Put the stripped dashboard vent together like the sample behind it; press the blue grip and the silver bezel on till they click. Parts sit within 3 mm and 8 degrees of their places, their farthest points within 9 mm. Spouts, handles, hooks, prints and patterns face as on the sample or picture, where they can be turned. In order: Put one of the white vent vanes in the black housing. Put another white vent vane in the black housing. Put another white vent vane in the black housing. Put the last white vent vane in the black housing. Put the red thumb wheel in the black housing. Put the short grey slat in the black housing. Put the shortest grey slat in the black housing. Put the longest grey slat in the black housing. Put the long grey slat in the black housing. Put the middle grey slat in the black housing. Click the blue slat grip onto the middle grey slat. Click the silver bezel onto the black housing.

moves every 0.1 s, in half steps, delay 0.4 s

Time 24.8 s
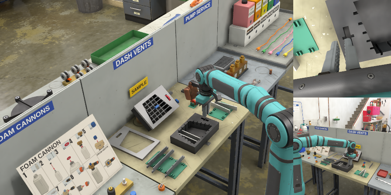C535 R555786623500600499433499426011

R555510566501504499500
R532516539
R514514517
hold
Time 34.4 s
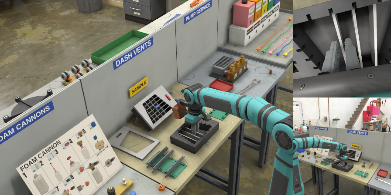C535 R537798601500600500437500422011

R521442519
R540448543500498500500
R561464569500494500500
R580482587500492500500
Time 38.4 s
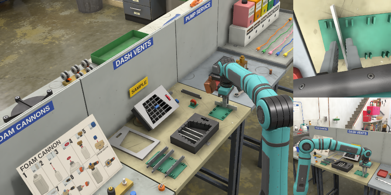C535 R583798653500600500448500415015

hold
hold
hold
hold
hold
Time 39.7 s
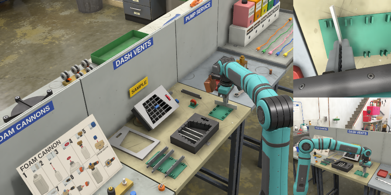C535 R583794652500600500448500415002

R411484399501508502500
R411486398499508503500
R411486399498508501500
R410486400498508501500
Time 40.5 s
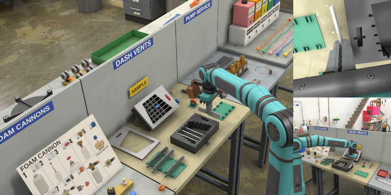C535 R555785622500600500441501420002

hold
hold
hold
hold
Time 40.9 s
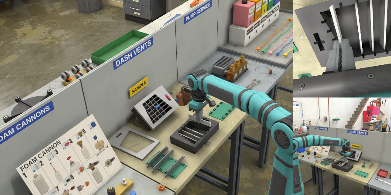C535 R542785607500600500438500422002

hold
hold
R503498497
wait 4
R502500499
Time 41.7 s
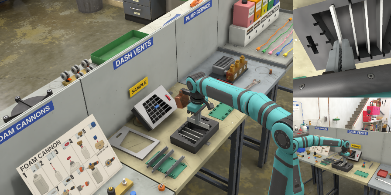C535 R541787606500600499437500422002

R502502499
R502504499
R500508497
R500510497
R499512498
R500512500
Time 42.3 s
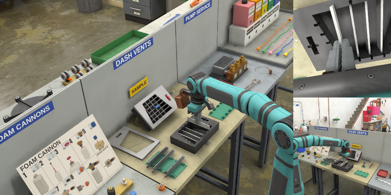C535 R541787606500600499437500422002

R502514499
R502510499
R502510499
R502510499
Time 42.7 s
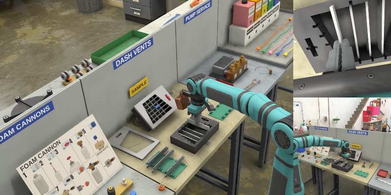C535 R541789606500600499437500422002

R502512499
R502512499
R500512497
R500512497
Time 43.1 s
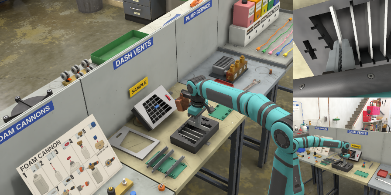C535 R541792606500600499437500422002

R502512499
R502510499
R502510499
R502512499
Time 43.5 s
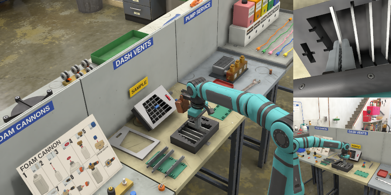C535 R541794606500600499437500422002

R502512499
R502510499
R502506499
hold
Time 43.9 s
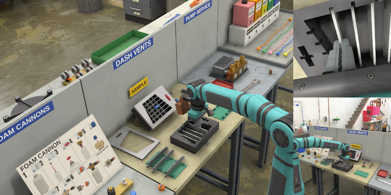C535 R541796606500600499437500422002

R502498499
hold
hold
hold
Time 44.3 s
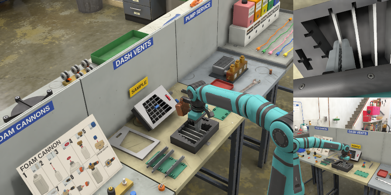C535 R541798606500600499437500422002

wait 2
R502498499500500500510
R500498500500500500509
hold
R500486497
R500468497
R501450504
R501440517
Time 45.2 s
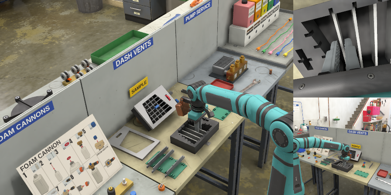C535 R541799606500600499437499422011

R501448546
R500464577
R500480602
R499486614
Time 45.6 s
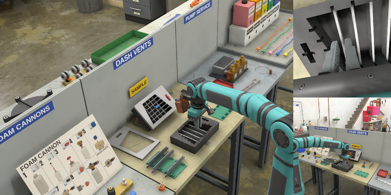C535 R541793607500600499437500422011

R500488615
R502488614
R502488614
R501486615503498500500
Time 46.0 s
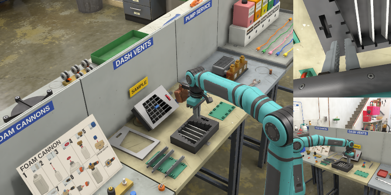C535 R541787621500600499437499422011

R499488614
R501488610
R500498590
R500510561
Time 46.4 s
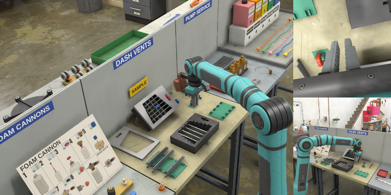C535 R541785642500600499437499422011

R500514528
R499508508
hold
hold
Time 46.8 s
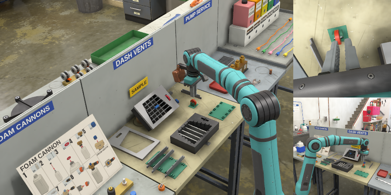C535 R541784661500600499438499422011

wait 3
R499498496
hold
hold
R499496498
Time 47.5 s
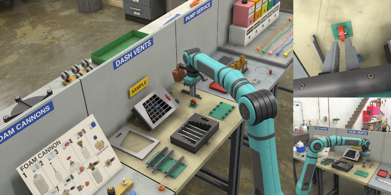C535 R541786664500600500438500422011

hold
R499496498500500500511
R500506497
R500522497
R502534496
R500540497500502500500
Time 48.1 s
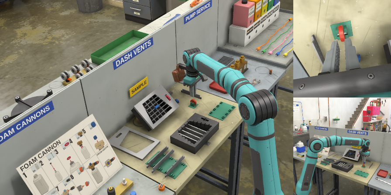C535 R541786664500600500438500422011

R500536497
R500530497
R500518497
R500508497
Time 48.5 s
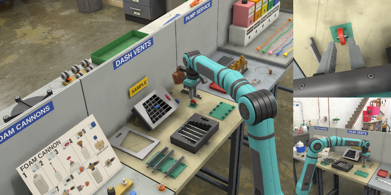C535 R541790663500600500438500422022

hold
hold
hold
R500496497500500500478
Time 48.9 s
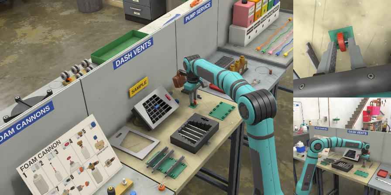C535 R541796663500600500437500422022

hold
hold
hold
hold
hold
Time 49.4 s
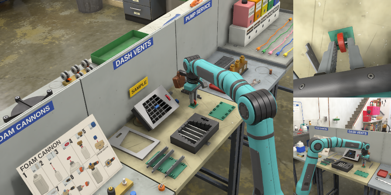C535 R541796663500600500437500422010

R499492498
R499474498
R500456490
R507444464
R514446432
R519456397
R526470379
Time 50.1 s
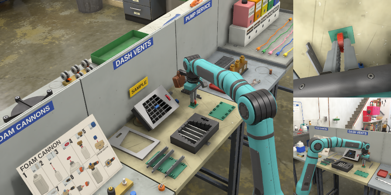C535 R541795663500600500437499422008

R527480371
R527482371
R528482372
R527486381
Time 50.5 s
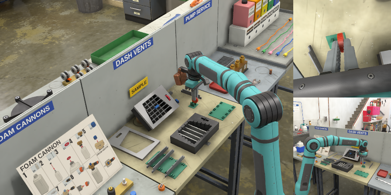C535 R543786654500600500437500422008

R520502410
R510516443
R504516476
R502506490
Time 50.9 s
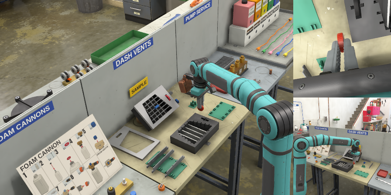C535 R548783631500600500437500422008

hold
hold
hold
hold
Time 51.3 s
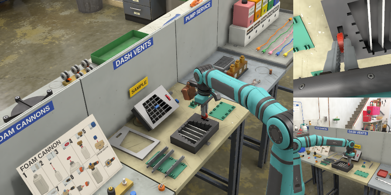C535 R551784618500600500437500422008

R502498496
R503500495
R503504495
R502508499
R498506501
R495502504
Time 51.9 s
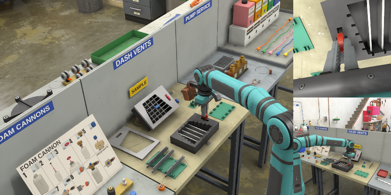C535 R551785618500600500437500422008

R497500500
R500504497
R502508496
R502510496
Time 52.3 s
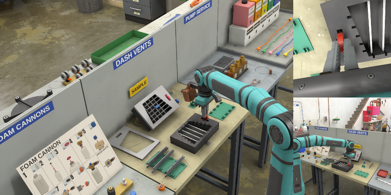C535 R551786618500600500437500422008

R500510497
R500512497
R500512497
R500512497
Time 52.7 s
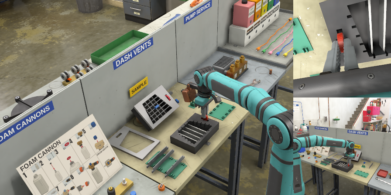C535 R551787618500600500437500422008

R500510497
R499508498
hold
hold
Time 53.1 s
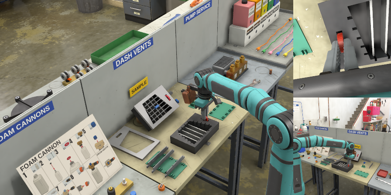C535 R551789618500600500437500422008

R500498497
hold
hold
hold
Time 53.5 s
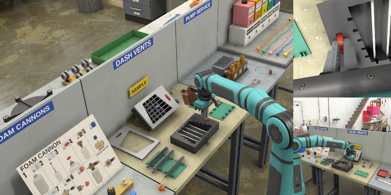C535 R551791618500600500437500422008

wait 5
R500498497500500500510
R500498497500500500508
hold
hold
R500490500
R499472506
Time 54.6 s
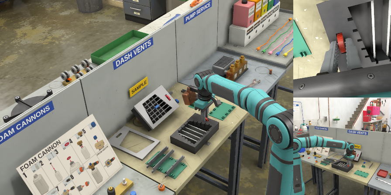C535 R551791618500600500437500422018

R496460521
R491464556
R486480591
R483494616
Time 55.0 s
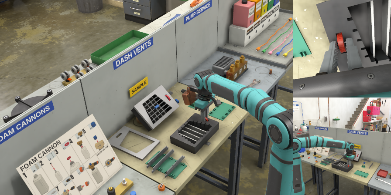C535 R551790618500600500437500422016

R482498620
R482498620
R483498619
R483500619
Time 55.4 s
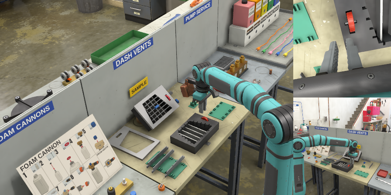C535 R549785632500600500437500422016

R482500620
R481500619
R480500619
R482500618
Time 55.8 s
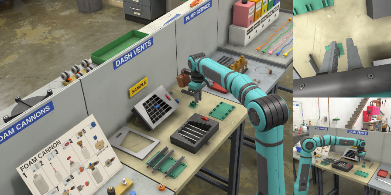C535 R546785652500600499437499422016

R485504605502498499500
R488514574
R491520540
R496512514
